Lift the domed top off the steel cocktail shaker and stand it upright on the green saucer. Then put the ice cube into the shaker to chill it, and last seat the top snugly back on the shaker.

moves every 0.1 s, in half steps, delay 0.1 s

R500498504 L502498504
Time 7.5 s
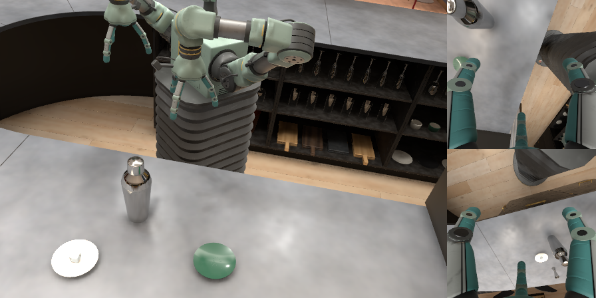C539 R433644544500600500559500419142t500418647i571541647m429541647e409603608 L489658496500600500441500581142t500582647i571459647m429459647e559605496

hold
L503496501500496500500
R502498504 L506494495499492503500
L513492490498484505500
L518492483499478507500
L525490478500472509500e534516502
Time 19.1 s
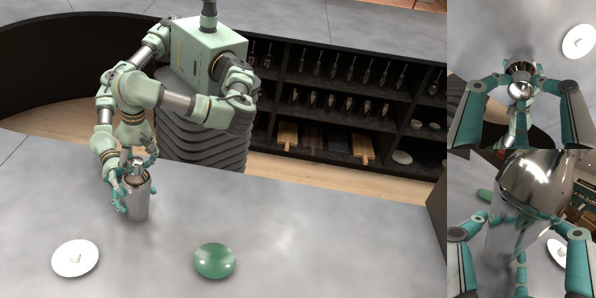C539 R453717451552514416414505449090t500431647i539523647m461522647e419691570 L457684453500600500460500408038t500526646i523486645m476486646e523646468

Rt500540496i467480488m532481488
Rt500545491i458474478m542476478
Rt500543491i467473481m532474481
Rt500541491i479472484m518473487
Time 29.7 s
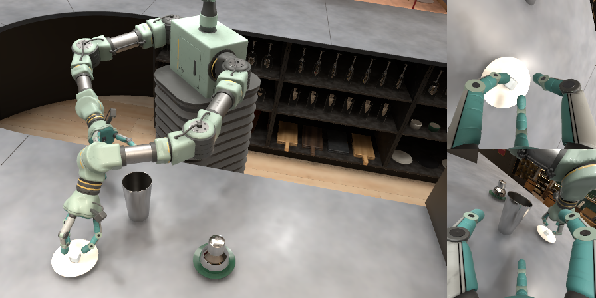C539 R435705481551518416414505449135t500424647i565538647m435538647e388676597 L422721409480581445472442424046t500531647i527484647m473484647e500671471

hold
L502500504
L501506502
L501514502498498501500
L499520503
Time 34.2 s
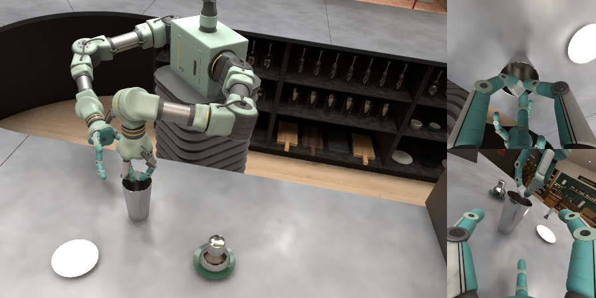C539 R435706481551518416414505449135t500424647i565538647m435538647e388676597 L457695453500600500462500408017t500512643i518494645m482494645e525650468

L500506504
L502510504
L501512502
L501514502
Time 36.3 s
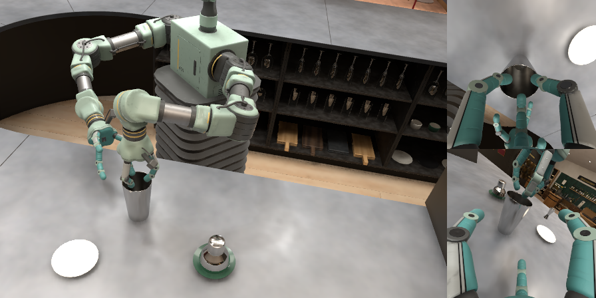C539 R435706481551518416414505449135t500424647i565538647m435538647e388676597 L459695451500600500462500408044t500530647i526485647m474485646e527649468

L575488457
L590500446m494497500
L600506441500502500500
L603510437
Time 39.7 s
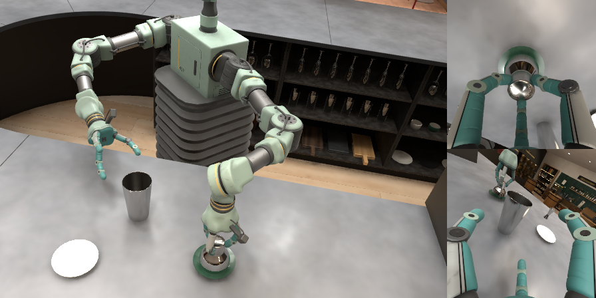C539 R435706481551518416414505449135t500424647i565538647m435538647e388676597 L516716414500600500459500409038t500526646i523486646m476487645e559660472

hold
hold
Li461524470
hold
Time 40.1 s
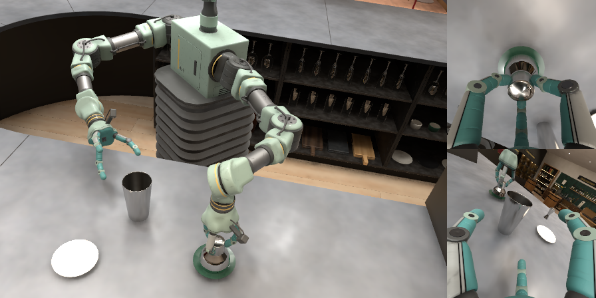C539 R435706481551518416414505449135t500424647i565538647m435538647e388676597 L516716414500600500460500409038t500526645i523485646m476486645e559660472

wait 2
L498488505
L494480507
L486464513
L475450522
L457432535
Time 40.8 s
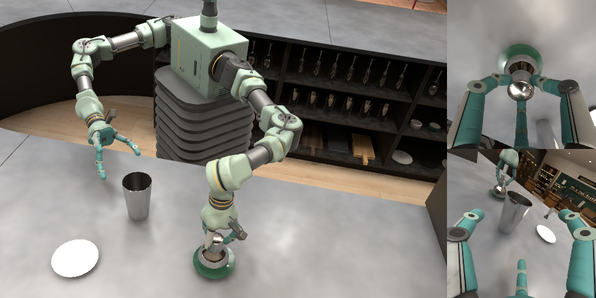C539 R435706480551518416414505449135t500424647i565538647m435538647e388676597 L515712415500600500459500409038t500526645i523485646m476486645e558659472

L439422545
L426416554
L419414559
L416414563
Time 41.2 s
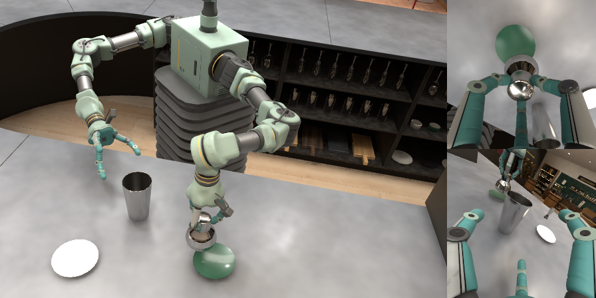C539 R435706481551518416414505449135t500424647i565538647m435538647e388676597 L502698424500600500460500409038t500526645i523485646m476486645e554653471

L415414563503500501500
L415414563
L415416563
L413424564
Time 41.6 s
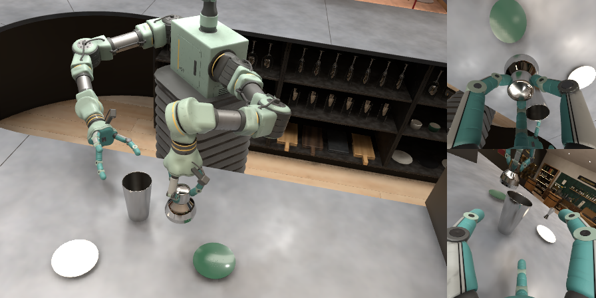C539 R435706480551518416414505449135t500424647i565538647m435538647e388676597 L487683434500600501460501409038t500526645i523485646m476486645e544645470

L411436565
L408458568
L406478569503502501500
L412500567
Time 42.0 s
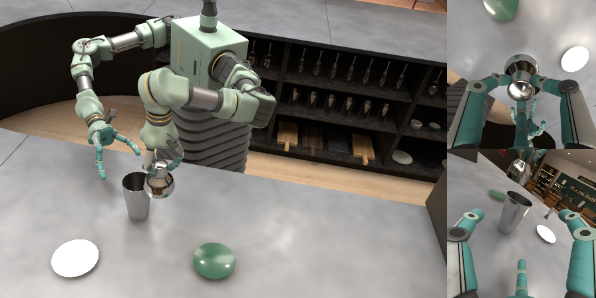C539 R435706481551518416414505449135t500424647i565538647m435538647e388676597 L470675445500600501459501409038t500526645i523485646m476486645e532640470

L421512558
L439516545
L458512533t500468482i462525470
L479504521
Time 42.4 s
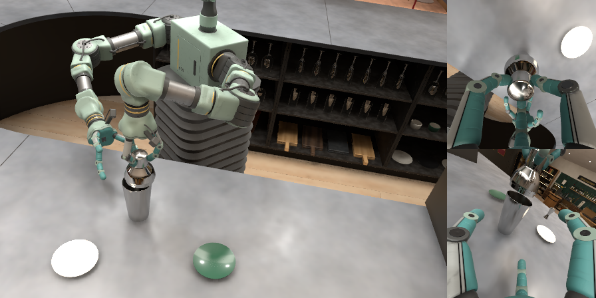C539 R435706481551518416414505449135t500424647i565538647m435538647e388676597 L459678453500600502459502409038t500526645i523485646m476486645e525640470

hold
hold
L502496504
hold
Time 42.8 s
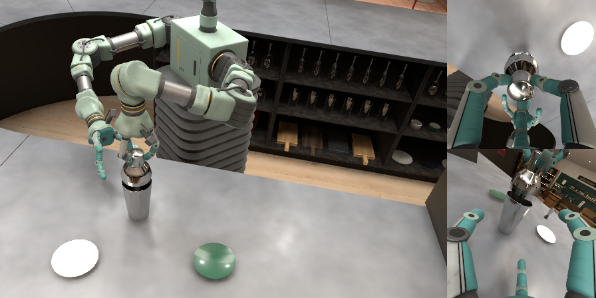C539 R435705481551518416414505449135t500424647i565538647m435538647e388676597 L457678454500600502459502409038t500526645i523486646m476486645e523641470

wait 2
L502498504
L502504504
L502508504
L501510502502500499500
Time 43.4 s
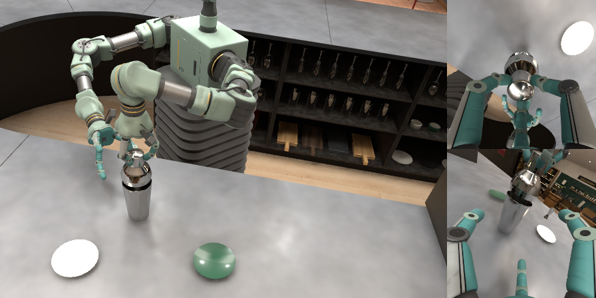C539 R435706481551518416414505449135t500424647i565538647m435538647e388676597 L457679454500600502459502409038t500526645i523486646m476486645e523642469

L501508502
L502506504
L502504504
L503502505
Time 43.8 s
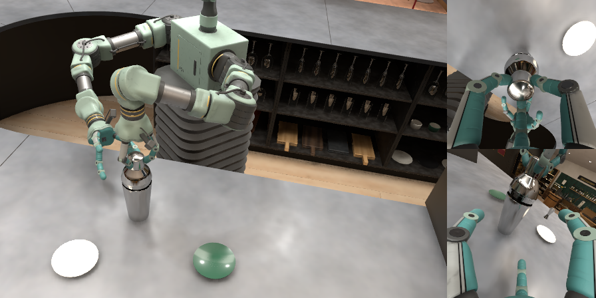C539 R435706480551518416414505449135t500424647i565538647m435538647e388676597 L457681454500600503459503409038t500526645i523486646m476486645e523643469

L503502505
hold
L500502504
hold
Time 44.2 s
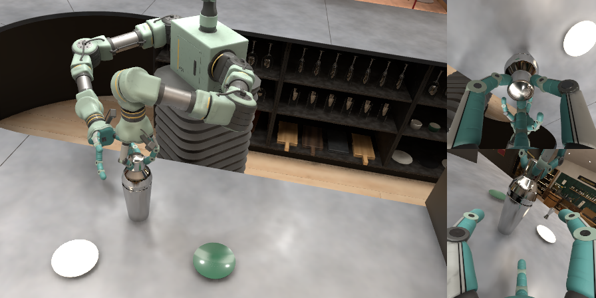C539 R435706481551518416414505449135t500424647i565538647m435538647e388676597 L457682454500600503459503409038t500526645i523486646m476486645e523644469

L500502504
L500504504
L502508504
L502510504
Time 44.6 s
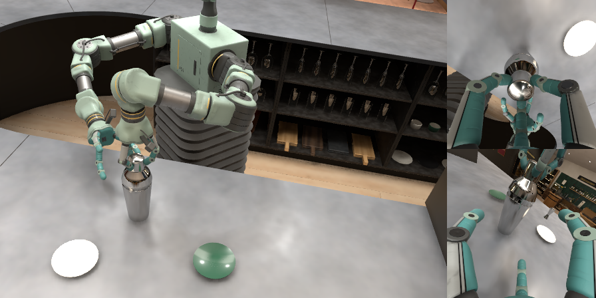C539 R435706481551518416414505449135t500424647i565538647m435538647e388676597 L457683454500600503459502409038t500526645i523486646m476486645e523644469

L502512504
L502512504
L501516502
L501518502
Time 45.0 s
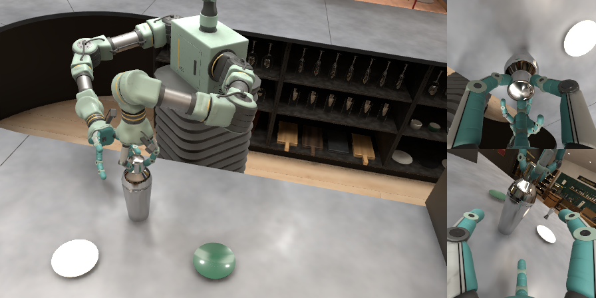C539 R435705481551518416414505449135t500424647i565538647m435538647e388676597 L457684454500600502459502409038t500526645i523486645m477486645e524645469

L502520504
L502520504
L501524502
L501528502i461523471
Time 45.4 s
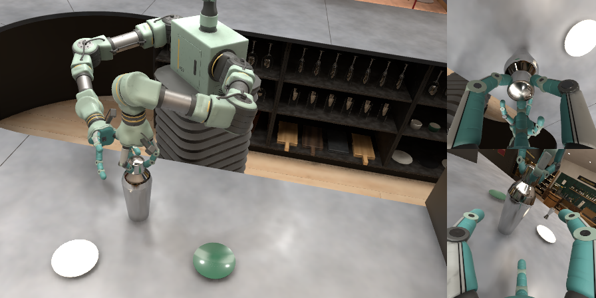C539 R435705481551518416414505449135t500424647i565538647m435538647e388676596 L457685454499600502459502409038t500526645i523486645m476486645e524646468

L501532502
L500498500500500500500
hold
hold
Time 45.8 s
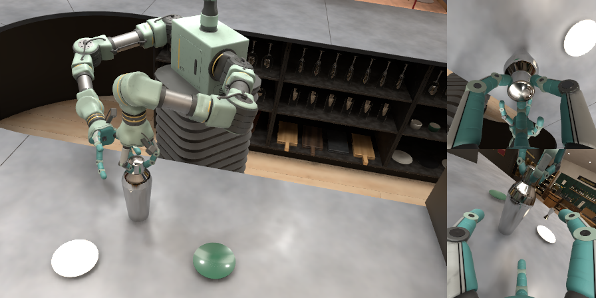C539 R435705481551518416414505449135t500424647i565538647m435538647e388676596 L457685454499600502459501409038t500526645i523486645m476486645e524646468

L502500504
hold
hold
L502498504501498497500
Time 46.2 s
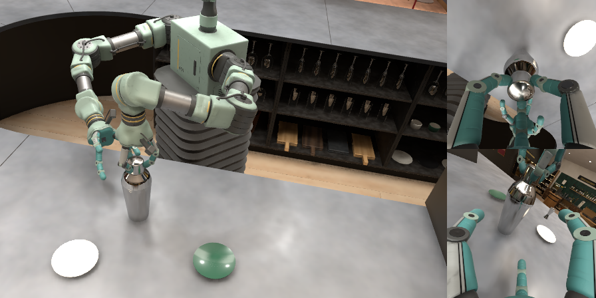C539 R435706480551518416414505449135t500424647i565538647m435538647e388676597 L457685454499600502459502409038t500526645i523485645m476487645e524646469

L502496504
L502494504
L502492504500500500500
hold
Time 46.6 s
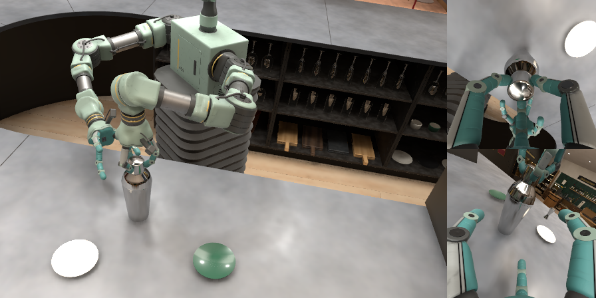C539 R435706480551518416414505449135t500424647i565538647m435538647e388676597 L457685454500600503459502409038t500526645i523485645m476487645e524645469

hold
hold
hold
hold
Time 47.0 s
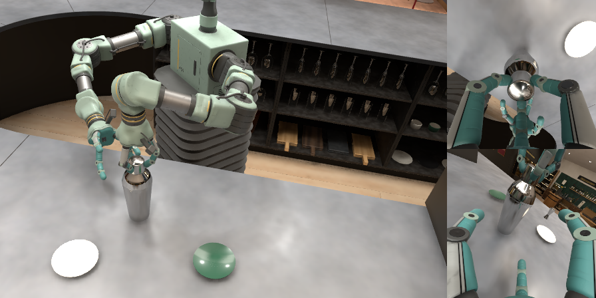C539 R435705481551518416414505449135t500424647i565538647m435538647e388676597 L457684454500600503459502409038t500526645i523485645m476487645e524645469

hold
L500496504
L500498504
Lt500475488i469520481m531517481
Lt500491497i488507496m512507496
Lt500501500i501500500m499500500
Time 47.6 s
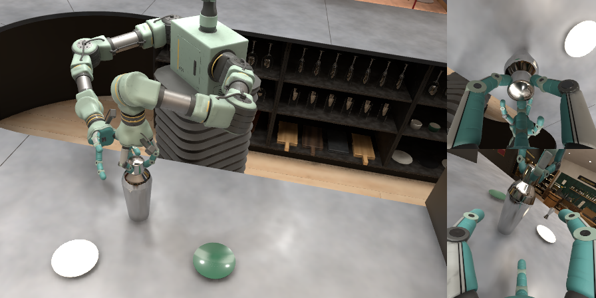C539 R435706481551518416414505449135t500424647i565538647m435538647e388676597 L457685454500600503459502409038t500526645i523485646m476486645e523645469

L502498504t500502500i501499500m499499500
Lt500503500i502499500m498499500
Lt500503500i503498500m497498500
Lt500506500i505498500m496497500
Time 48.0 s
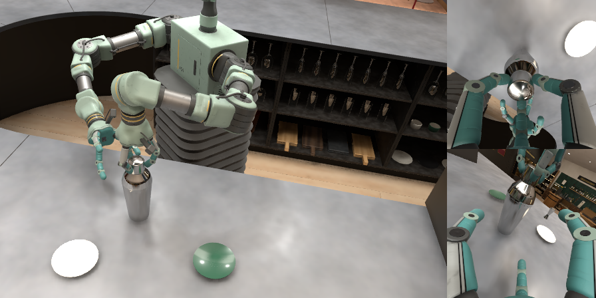C539 R435706481551518416414505449135t500424647i565538647m435538647e388676597 L457685454500600503459502409044t500530646i526484646m473485646e524645469

Lm496497500
hold
Lt500502501
Lt500505501i505498501m496498501
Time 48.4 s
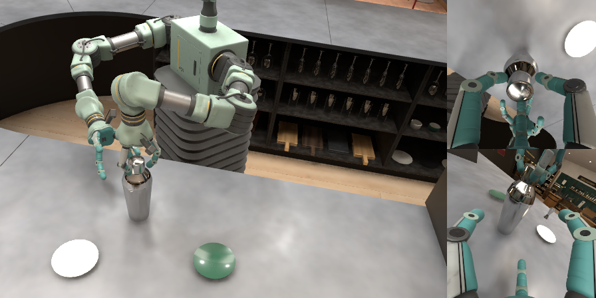C539 R435706481551518416414505449135t500424647i565538647m435538647e388676597 L457685454500600503459502409055t500535646i530482646m469482646e524645469

L500492504t500510501i509495501m491495501
L502486504t500509500
L502474504i506497500
L503464505
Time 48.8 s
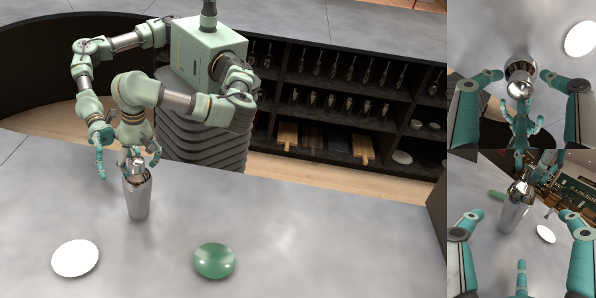C539 R435706481551518416414505449135t500424647i565538647m435538647e388676597 L457683454500600503459502409073t500545647i538478647m461477647e523644469

L504454509
L507446515
L516438526
L523432536
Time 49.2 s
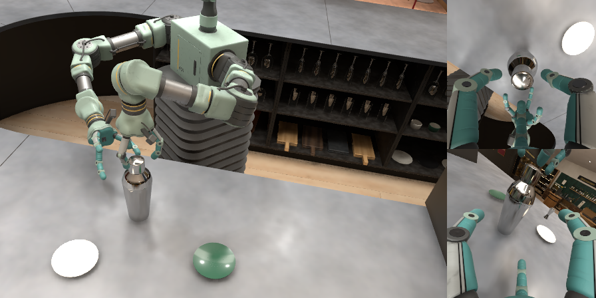C539 R435706481551518416414505449135t500424647i565538647m435538647e388676597 L458675456500600503459502409075t500545647i540477647m461477647e524639470

L529434544
L530440546
L525454539
L518466529
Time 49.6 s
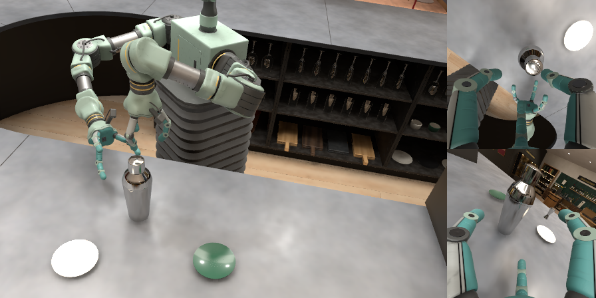C539 R435705481551518416414505449135t500424647i565538647m435538647e388676597 L463664462500600502459502409075t500545647i540477647m461477647e528633472

L510480517
hold
hold
hold
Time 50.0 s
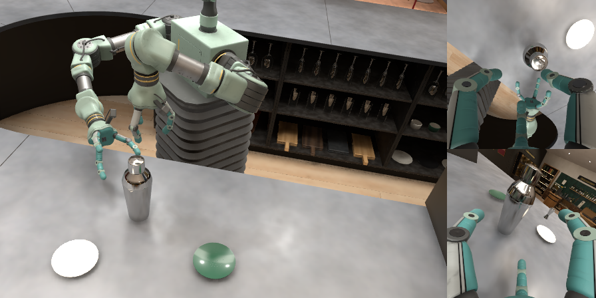C539 R435706481551518416414505449135t500424647i565538647m435538647e388676597 L464662464500600503459502409075t500545647i540477647m461477647e528631473

hold
hold
hold
hold
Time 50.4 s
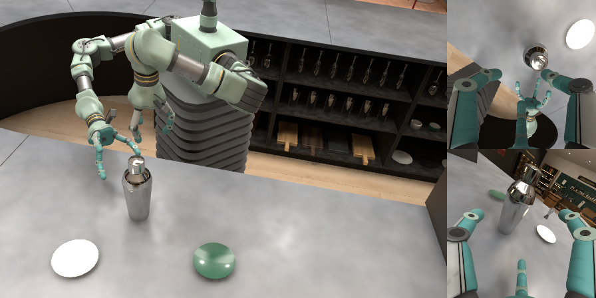C539 R435706481551518416414505449135t500424647i565538647m435538647e388676597 L464662464500600503459502409075t500545647i540477647m461477647e528631473

hold
hold
hold
hold
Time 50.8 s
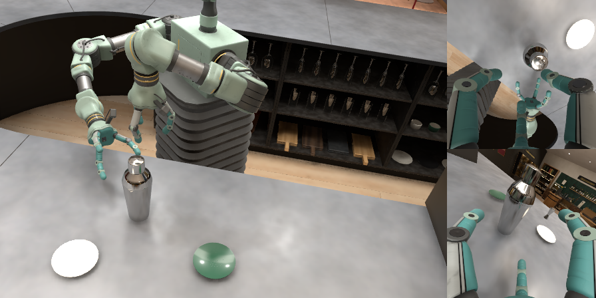C539 R435706481551518416414505449135t500424647i565538647m435538647e388676597 L464662464500600503459502409075t500545647i540477647m461477647e528631473

done
